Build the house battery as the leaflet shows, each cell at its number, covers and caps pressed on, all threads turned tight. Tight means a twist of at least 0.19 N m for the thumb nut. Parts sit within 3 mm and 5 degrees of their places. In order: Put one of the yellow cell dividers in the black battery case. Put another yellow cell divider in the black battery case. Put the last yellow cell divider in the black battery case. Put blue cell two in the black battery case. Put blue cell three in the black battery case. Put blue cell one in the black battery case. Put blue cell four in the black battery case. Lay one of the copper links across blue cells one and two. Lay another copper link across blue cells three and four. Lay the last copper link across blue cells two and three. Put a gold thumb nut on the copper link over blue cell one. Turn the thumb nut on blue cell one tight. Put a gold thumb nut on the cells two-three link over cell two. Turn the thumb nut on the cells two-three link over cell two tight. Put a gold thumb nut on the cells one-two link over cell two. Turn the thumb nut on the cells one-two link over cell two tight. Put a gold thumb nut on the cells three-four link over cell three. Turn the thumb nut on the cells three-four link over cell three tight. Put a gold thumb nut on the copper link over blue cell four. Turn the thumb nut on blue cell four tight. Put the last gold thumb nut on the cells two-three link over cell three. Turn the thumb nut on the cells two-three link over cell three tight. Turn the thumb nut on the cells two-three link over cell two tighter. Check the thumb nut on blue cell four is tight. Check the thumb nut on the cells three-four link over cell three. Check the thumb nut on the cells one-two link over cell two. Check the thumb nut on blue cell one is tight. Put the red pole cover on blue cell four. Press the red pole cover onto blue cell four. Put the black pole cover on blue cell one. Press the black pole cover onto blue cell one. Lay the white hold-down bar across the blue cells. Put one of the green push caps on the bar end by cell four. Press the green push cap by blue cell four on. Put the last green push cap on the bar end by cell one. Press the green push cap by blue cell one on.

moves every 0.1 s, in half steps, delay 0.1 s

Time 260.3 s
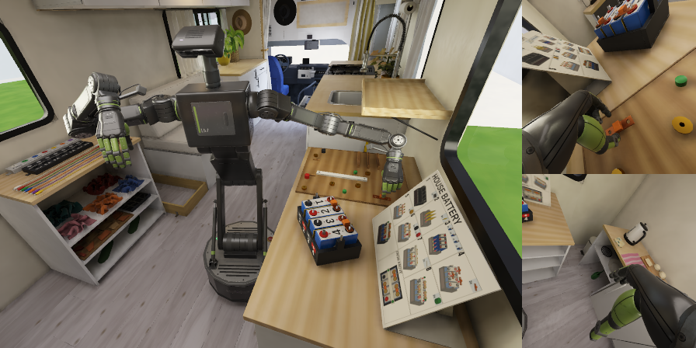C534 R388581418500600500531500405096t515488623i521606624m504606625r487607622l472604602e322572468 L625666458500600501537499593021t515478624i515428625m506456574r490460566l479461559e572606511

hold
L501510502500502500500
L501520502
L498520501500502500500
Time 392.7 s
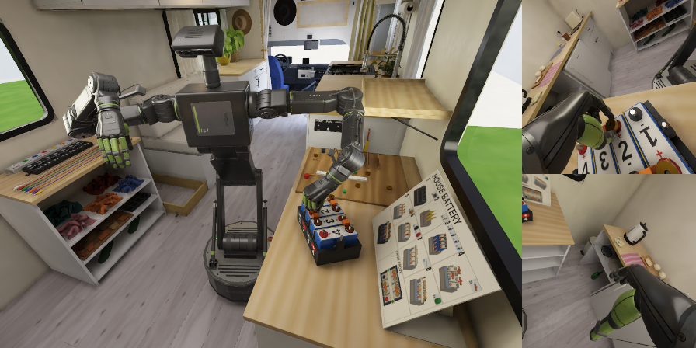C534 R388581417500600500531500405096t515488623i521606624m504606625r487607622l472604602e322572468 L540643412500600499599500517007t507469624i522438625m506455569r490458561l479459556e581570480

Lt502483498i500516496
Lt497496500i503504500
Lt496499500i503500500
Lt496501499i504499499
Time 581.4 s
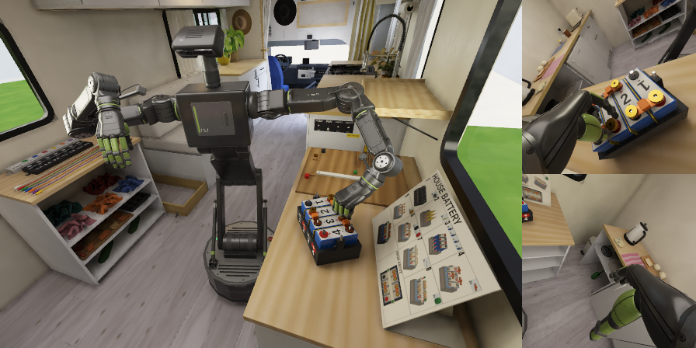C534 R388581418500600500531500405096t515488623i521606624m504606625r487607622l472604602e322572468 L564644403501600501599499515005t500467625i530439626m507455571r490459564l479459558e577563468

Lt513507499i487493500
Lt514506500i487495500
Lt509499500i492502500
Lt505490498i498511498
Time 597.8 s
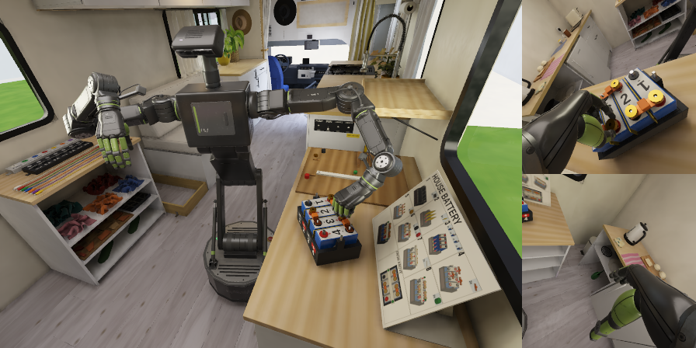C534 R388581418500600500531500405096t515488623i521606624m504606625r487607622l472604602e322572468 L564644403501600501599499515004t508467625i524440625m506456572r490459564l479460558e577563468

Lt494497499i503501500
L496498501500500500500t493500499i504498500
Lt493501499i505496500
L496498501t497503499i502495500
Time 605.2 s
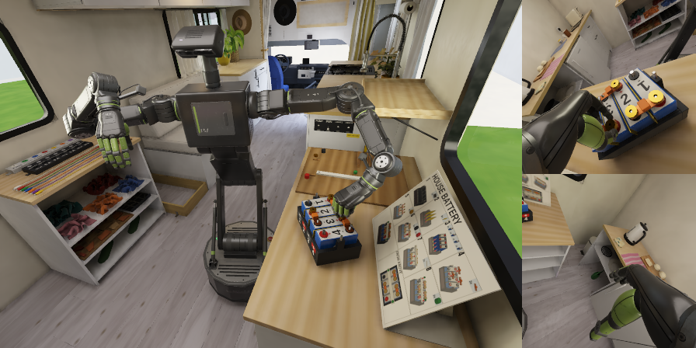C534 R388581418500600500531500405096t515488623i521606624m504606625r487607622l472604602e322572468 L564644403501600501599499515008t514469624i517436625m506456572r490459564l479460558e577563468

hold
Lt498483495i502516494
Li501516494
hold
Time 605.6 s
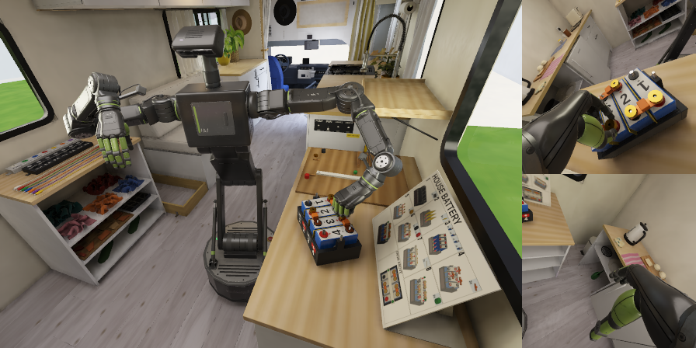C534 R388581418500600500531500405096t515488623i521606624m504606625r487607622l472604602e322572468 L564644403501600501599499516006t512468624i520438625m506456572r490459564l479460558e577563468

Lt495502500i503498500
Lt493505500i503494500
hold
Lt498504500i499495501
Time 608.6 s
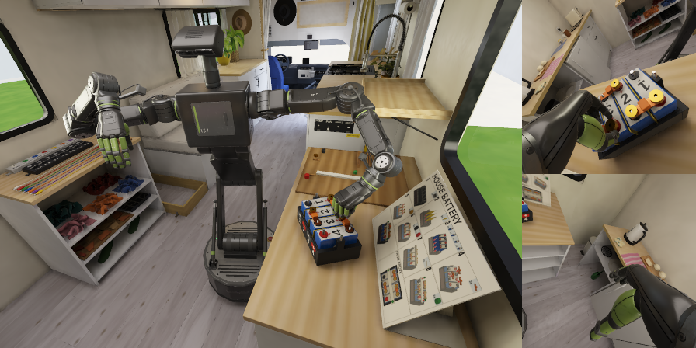C534 R388581418500600500531500405096t515488623i521606624m504606625r487607622l472604602e322572468 L564644403501600501599499515010t516471624i516435625m506456572r490459564l479460558e577563468

Lt497485496i502516495
hold
hold
hold
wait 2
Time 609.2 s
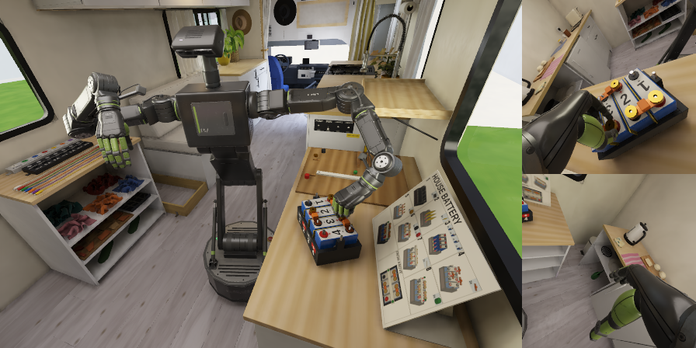C534 R388581418500600500531500405096t515488623i521606624m504606625r487607622l472604602e322572468 L564644403501600501599499515008t514469624i516437625m506456572r490459564l479460558e577563468

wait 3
Lt502489497i502510497
Lt501499499i501501499
Lt500506500i501494500
Li500495500
hold
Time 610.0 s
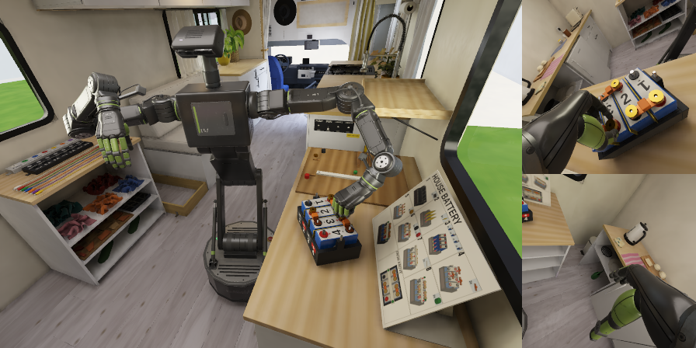C534 R388581417500600500531500405096t515488623i521606624m504606625r487607622l472604602e322572468 L564644403501600501599499515013t515472624i517433625m506456572r490459564l479460558e577563468

Lt500502500i499499500
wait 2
Lm500500501r500501501l500500501
Li499500500m500500502
Lr500501501
Lt500496500i499504500r500501501l500501501
Lt501496500
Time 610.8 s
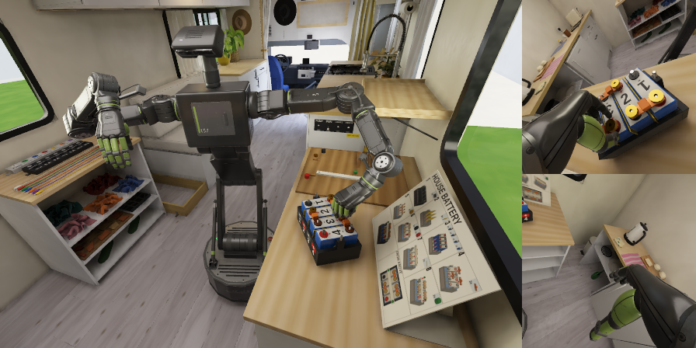C534 R388581417500600500531500405096t515488623i521606624m504606625r487607622l472604602e322572468 L564644403501600501599499515017t514475624i515431625m506457574r490460565l479460559e577563468

Lt500496500i500505500
Lt500496500i500505500
Li500501500
Lt501500500i500502499
Lt501495499i501508498m500500499r500499499l500500499
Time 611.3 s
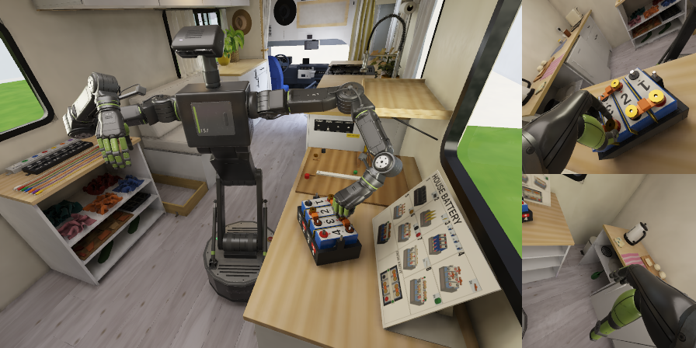C534 R388581417500600500531500405096t515488623i521606624m504606625r487607622l472604602e322572468 L564644403501600501599499515010t515471624i515435625m506456574r490460566l479461559e577563468

Lt501489497i502513496m500500497r500500497l501500497
Lt501487496i502515496
Lt501487496m500500497r500500497l501499497
Lm500500497r500500497l501500497
Lm500500497
Lm500500497r500500497l500500498
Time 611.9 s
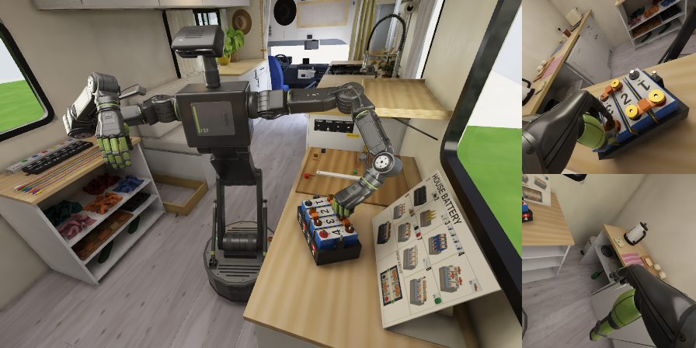C534 R388581417500600500531500405096t515488623i521606624m504606625r487607622l472604602e322572468 L564644403501600501599499515008t515469624i515436625m507456570r491460561l480461555e577563468

hold
Li502515495m500500497r499500497l500499498
hold
Lm500500497r500499498
Lm500500497l500499499
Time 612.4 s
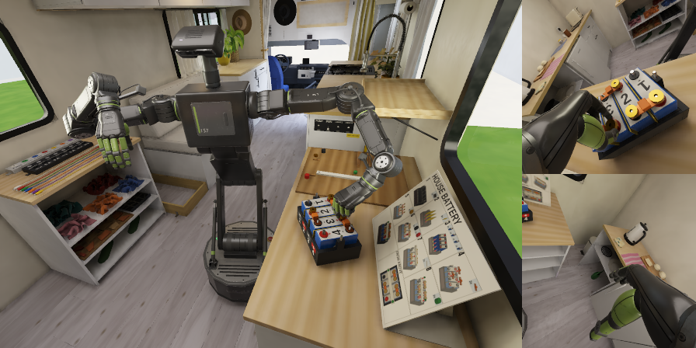C534 R388581417500600500531500405096t515488623i521606624m504606625r487607622l472604602e322572468 L564644403501600501599499515008t515470624i515436625m507456566r490460558l479460552e577563468

hold
Lt500487496m500499498r499499499
hold
Lr499498499l500499499
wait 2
Lt501491497i502509497m500500501r500501501l500501501
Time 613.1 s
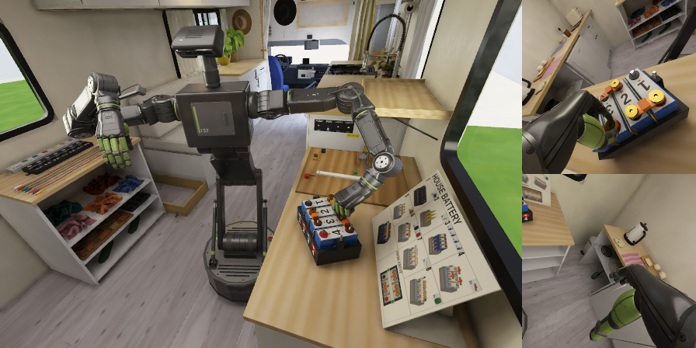C534 R388581417500600500531500405096t515488623i521606624m504606625r487607622l472604602e322572468 L564644403501600501599499515009t515470624i515436625m507455563r490458556l478458551e577563468

Lt500503500i500497500m500500502r500501502l500501502
Lt500505500i500495500m500500503r500501503l501501503
hold
Lm500500502r500501502l501500502
Lm500501502r500501502
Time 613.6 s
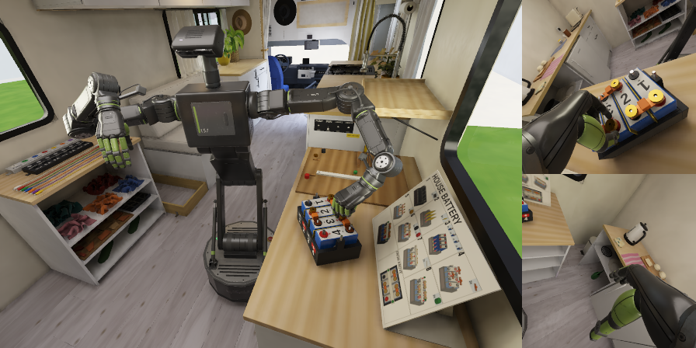C534 R388581418500600500531500405096t515488623i521606624m504606625r487607622l472604602e322572468 L564644403501600501599499515016t515474624i515431625m507455566r490459559l479459554e577563468

Lt500499500i500501500l500500501
Lt500494499i500506499m500500502
Lt501486497i502514497r500500501l500500501
Lt501482496i502518496
Lt498484496i503518495
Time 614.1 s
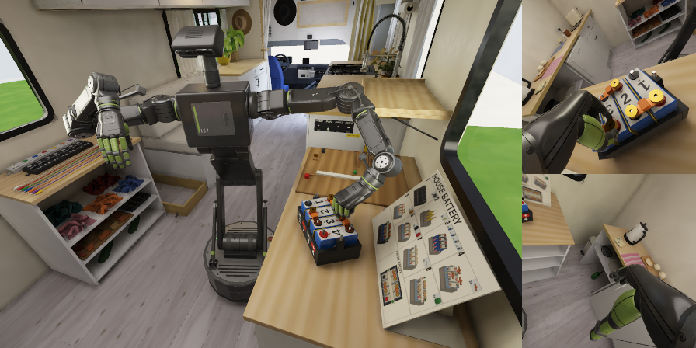C534 R388581417500600500531500405096t515488623i521606624m504606625r487607622l472604602e322572468 L564644403501600501599499515009t515470623i515435625m507456568r490460561l478459555e577563468

Lm500500501r500500501
Lt497484495i504517494
Lt497483495
Lt497482495i504518494l501501501
Lt498481496i503517495
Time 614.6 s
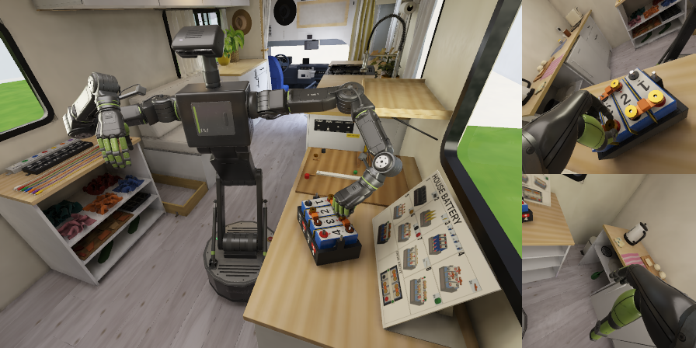C534 R388581418500600500531500405096t515488623i521606624m504606625r487607622l472604602e322572468 L564644403501600501599499516007t513469624i518438625m507456569r490460562l478459556e577563468

Lt498481496i502517495
Lt498481496
Lt498481496i499516495
Lt490496499i505501500
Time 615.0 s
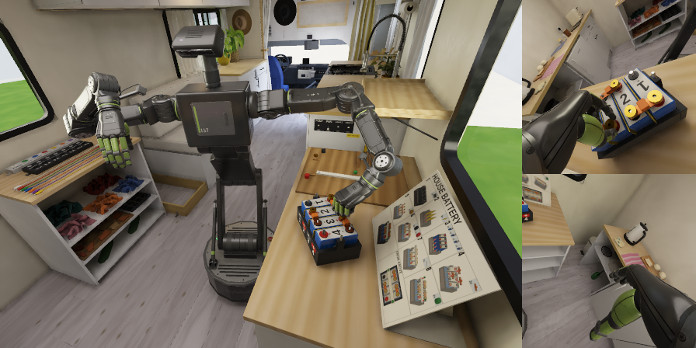C534 R388581418500600500531500405096t515488623i521606624m504606625r487607622l472604602e322572468 L564644403501600501599499516004t512467625i523440625m507456569r490460562l479460556e577563468

Lt487498498i506499500
Lt488500498i506495500
L495496498t495501498i501494500
Lt506506500i494493500
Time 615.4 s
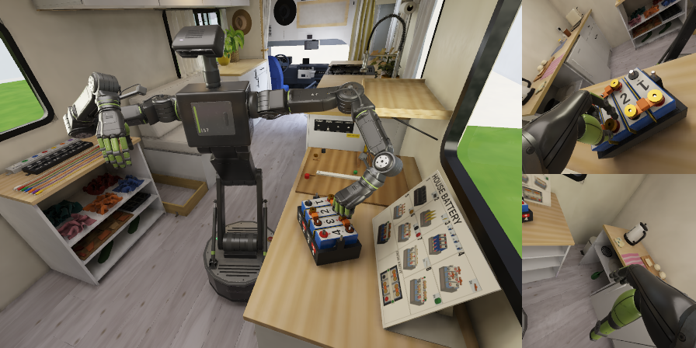C534 R388581417500600500531500405096t515488623i521606624m504606625r487607622l472604602e322572468 L564644403501600501599499516004t500467624i530440625m507456569r490460562l479460556e577563468

Lt512507500i488493500
Lt513506500i487495500
Lt509499499i492501500
Lt505490498i497510498
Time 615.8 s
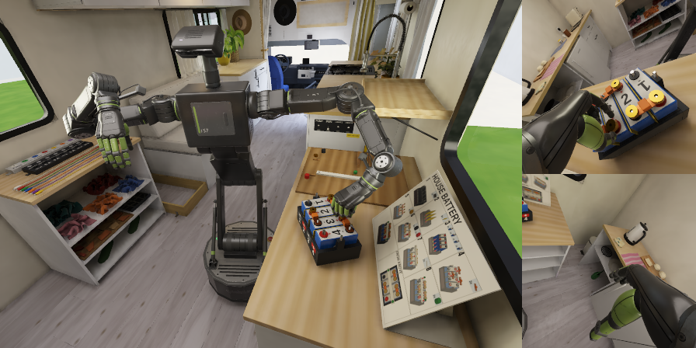C534 R388581418500600500531500405096t515488623i521606624m504606625r487607622l472604602e322572468 L564644403501600501599499515015t513474624i517432625m507456569r490460562l479460556e577563468

Lt503483496i501517496
Lt498483496i502518495
Li503517495
Li504517495
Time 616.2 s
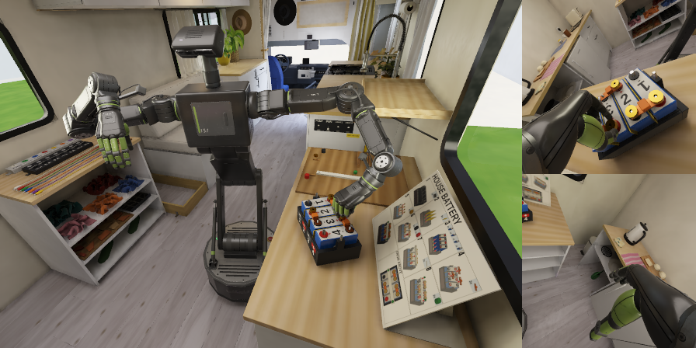C534 R388581417500600500531500405096t515488623i521606624m504606625r487607622l472604602e322572468 L564644403501600501599499515008t514469624i515436625m507456569r490460562l479460556e577563468

Lt498483495
Lt498482495i503517494
Lt498482495i503517494
Lt498481496
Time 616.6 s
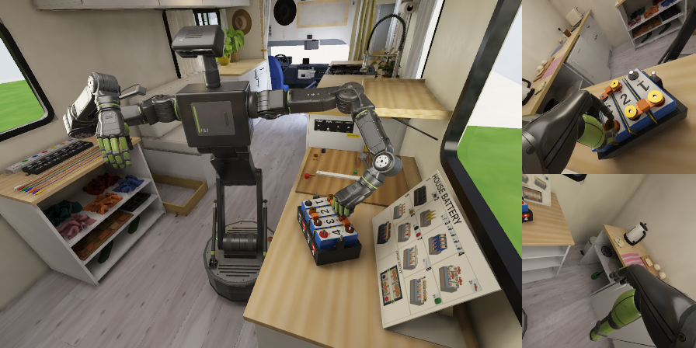C534 R388581418500600500531500405096t515488623i521606624m504606625r487607622l472604602e322572468 L564644403501600501599499516006t513468624i520439625m507456569r490460562l479460556e577563468

Lt498481496i501517495
Lt498481496i499516495
Lt490496499i504502500
Lt488498498i505500500
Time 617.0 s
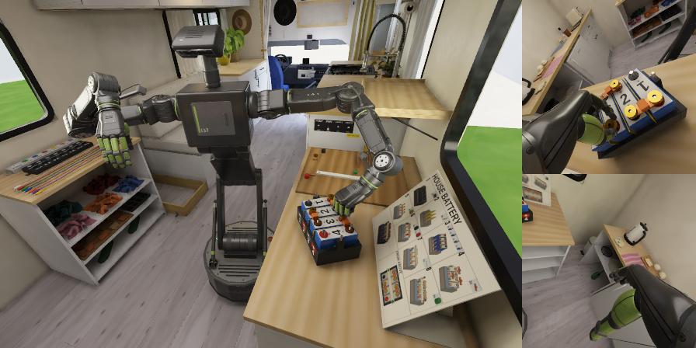C534 R388581418500600500531500405096t515488623i521606624m504606625r487607622l472604602e322572468 L564643404501600501599498516002t510467626i525444625m507456569r490460562l479460556e577563469

Lt488500498i506495500
L494496496t493500498i503495500
Lt503504499i497493500
Lt510507500i490493501
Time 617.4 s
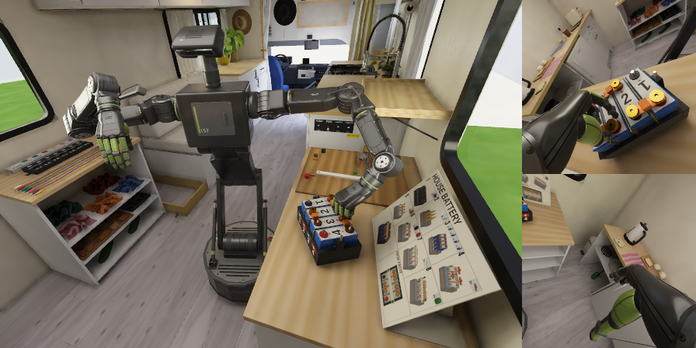C534 R388581417500600500531500405096t515488623i521606624m504606625r487607622l472604602e322572468 L564643402501600501599499515007t501468624i529438625m507456569r490460562l479460556e577563468

Lt514506500i487494500
Lt511502500i490498500
Lt506494499i495506499
Lt503485497i500514497
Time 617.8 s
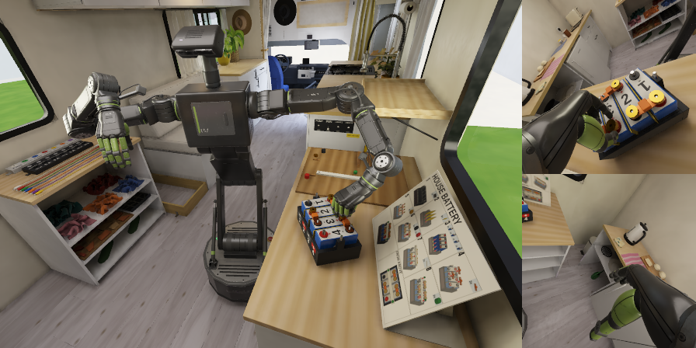C534 R388581418500600500531500405096t515488623i521606624m504606625r487607622l472604602e322572468 L564643403501600501599499515012t514472624i516434625m507456569r490460562l479460556e577563468

Lt502482496i502518496
Lt498484496i502517495
Lt498484495
Lt497483495i503517494
Lt498482495i505518494
Lt498481495
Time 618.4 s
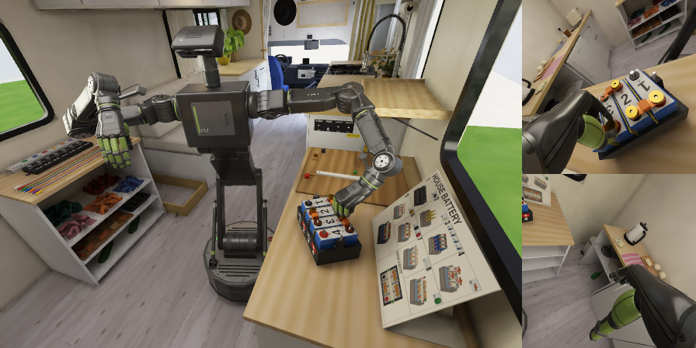C534 R388581418500600500531500405096t515488623i521606624m504606625r487607622l472604602e322572468 L564643403501600501599499516008t513469624i516436625m507456569r490460562l479460556e577563468

Li504518494
Lt498480496
Li500517495
hold
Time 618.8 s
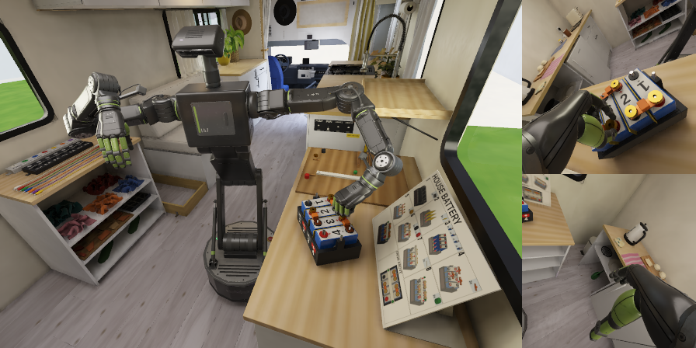C534 R388581418500600500531500405096t515488623i521606624m504606625r487607622l472604602e322572468 L564643403501600501599499516004t512467625i525441625m507456569r490460562l479460556e577563469

Lt490497498i503499500
L494498496t489500498i506493501
Lt489501499i505492502
Lt496503499i500492501
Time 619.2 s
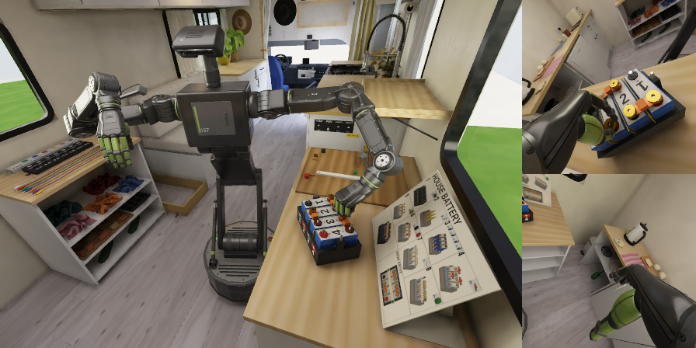C534 R389581418500600500531500405096t515488623i521606624m504606625r487607622l472604602e322572468 L564643403501600501599499516003t502467624i529442625m507456569r490460562l479460556e577563468

Lt507506500i493492500
Lt513507500i488493500
Lt513505500i488496500
Lt508498499i492503499
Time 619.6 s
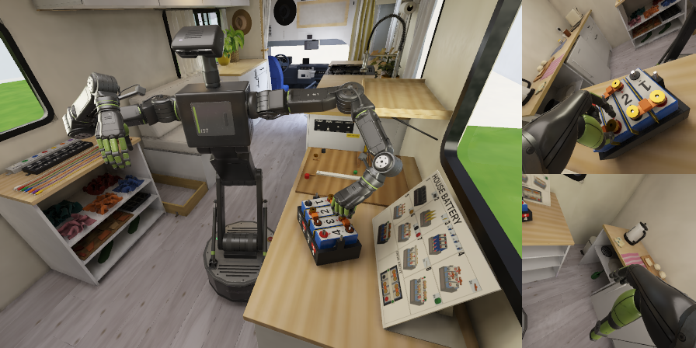C534 R388581418500600500531500405096t515488623i521606624m504606625r487607622l472604602e322572468 L564643403501600501599499515014t510473624i521433626m507456569r490460562l479460556e577563468

Lt504488497i498512497
Lt502482496i501518496
Lt498484496i503518496
Lt498484496i503517495
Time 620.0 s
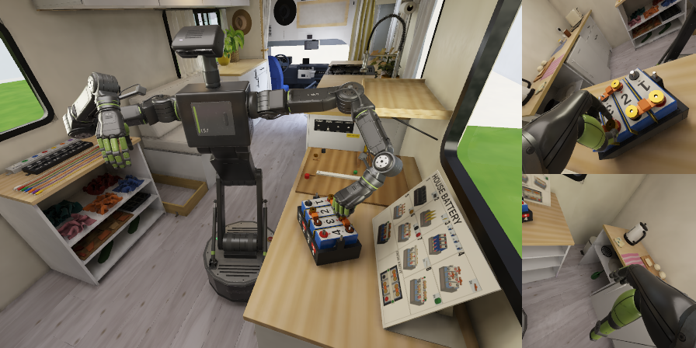C534 R388581417500600500531500405096t515488623i521606624m504606625r487607622l472604602e322572468 L564643403501600501599499515009t515469624i515436625m507456569r490460562l479460556e577563468

Li504517494
Lt498483495
Lt498482495i504517494
Lt498481495i503517494
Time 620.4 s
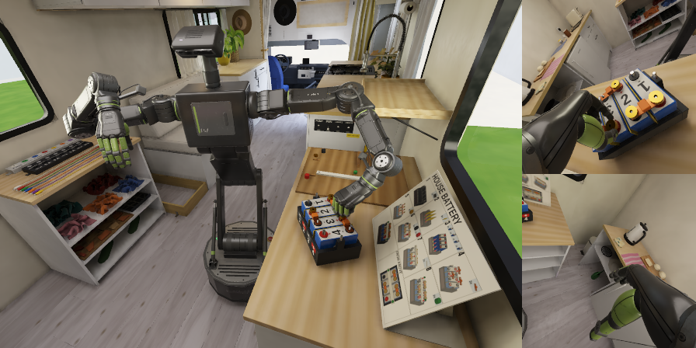C534 R388581418500600500531500405096t515488623i521606624m504606625r487607622l472604602e322572468 L564643403501600501599499515008t513469624i518438625m507456569r490460562l479460556e577563468

Lt498481496i502517495
Lt498481496i500517495
Lt498481496
Lt490496499i504501500
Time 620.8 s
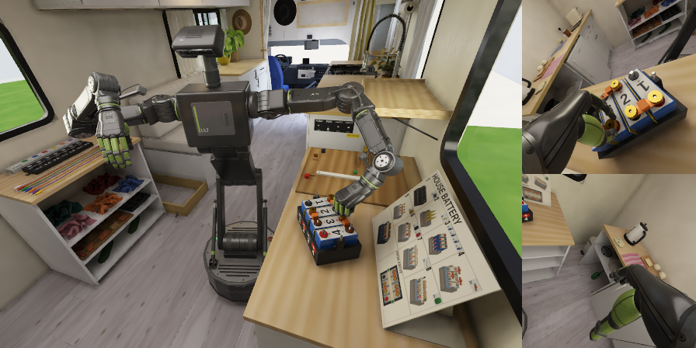C534 R388581418500600500531500405096t515488623i521606624m504606625r487607622l472604602e322572468 L564643403501600501599499516004t512467625i525441625m507456569r490460562l479460556e577563469

Lt488499498i505497500
Lt488500499i506494501
Lt494501498i502494500
L496496501t504505499i495493500
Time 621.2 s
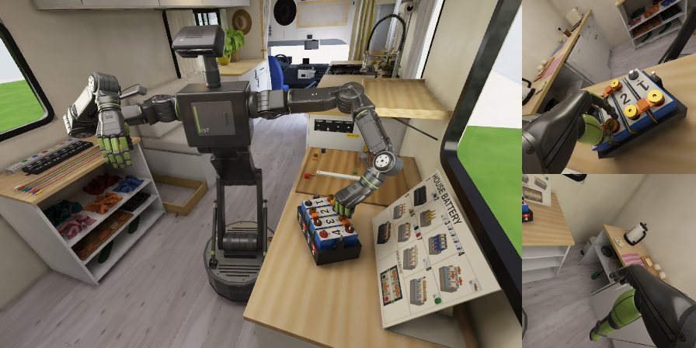C534 R388581417500600500531500405096t515488623i521606624m504606625r487607622l472604602e322572468 L564643403501600501599499515004t499467625i530440625m507456569r490460562l479460556e577563468

Lt511507499i489493500
Lt514506500i487494500
Lt511501500i491500500
Lt506492498i496508498
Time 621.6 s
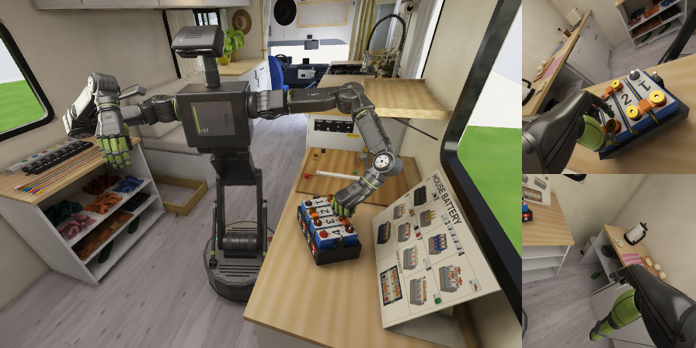C534 R388581418500600500531500405096t515488623i521606624m504606625r487607622l472604602e322572468 L564643403501600501599499515014t510473624i520433625m507456569r490460562l479460556e577563468

Lt503484497i501516497
Lt502482496i502518496
Lt498484496i503517495
Lt497484495
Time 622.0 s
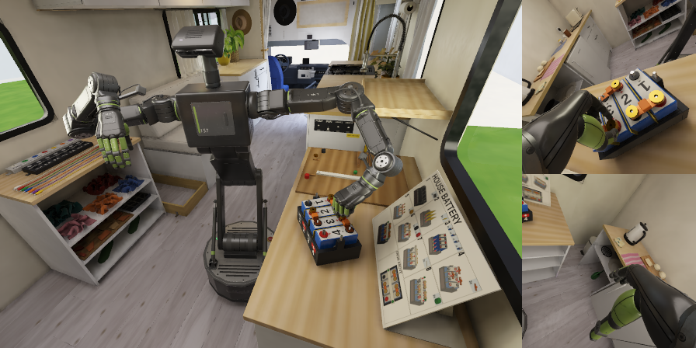C534 R388581417500600500531500405096t515488623i521606624m504606625r487607622l472604602e322572468 L564643403501600501599499515008t515469624i515436626m507456569r490460562l479460556e577563468

Li503517494
Lt498483495i503517494
Lt498482495
Li503517494
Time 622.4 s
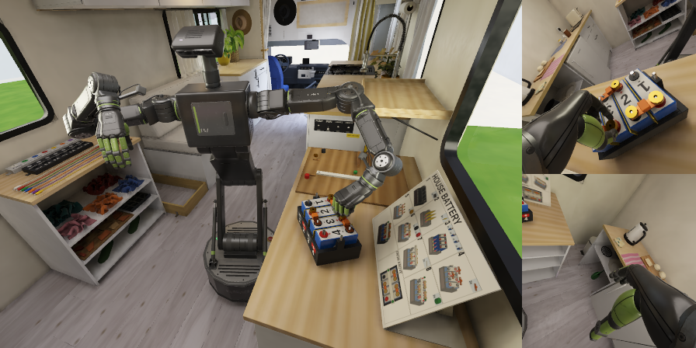C534 R388581418500600500531500405096t515488623i521606624m504606625r487607622l472604602e322572468 L564643403501600501599499516007t513469624i518438625m507456569r490460562l479460556e577563469

Lt498481495
Li502517494
hold
Lt491500499i504499500
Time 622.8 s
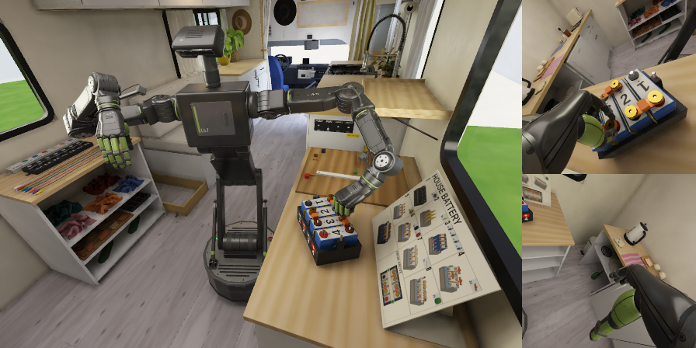C534 R388581418500600500531500405096t515488623i521606624m504606625r487607622l472604602e322572468 L564643403501600501599499516005t512467624i523440625m507456569r490460562l479460556e577563469

Lt490502499i504495500
L495496498t491503500i502493501
Lt498503500i498494501
Lt507504500i493495500
